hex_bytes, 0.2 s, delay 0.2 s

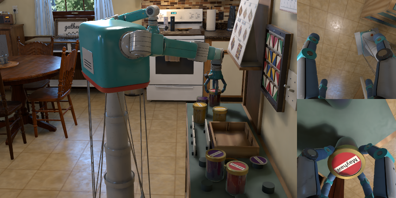R 369 583 1825, 0 100 1, 2 -1 100, 66, tips 0 -39 122, 40 0 122, 0 40 123, -40 0 123. L 24 368 2132, 0 100 0, 83 0 -55, 126, tips 0 73 123, 73 0 123, 0 -73 123, -73 0 123. Base. Camera 687, -1 32 95, 100 2 0

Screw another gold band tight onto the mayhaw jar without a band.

800800800800800800986800800800800800800800800800800800800804802802800800800000800800800800800800800800800800800800800800800
